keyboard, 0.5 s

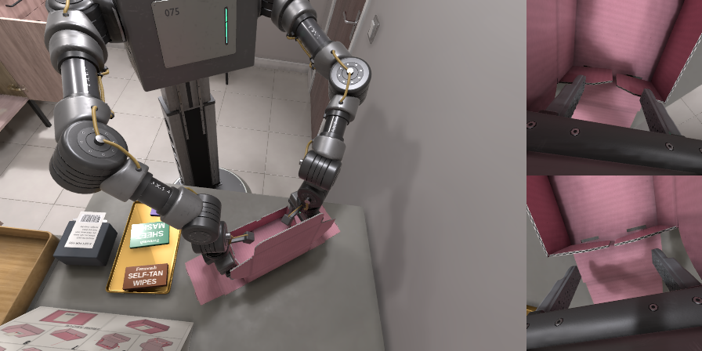R -36 811 269, 15 99 8, 48 0 -88, 98. L 189 796 387, 0 100 0, -47 0 88, 76. Base. Camera 874, 7 81 58, 100 -9 0

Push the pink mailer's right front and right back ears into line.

R> d56 f9 w30
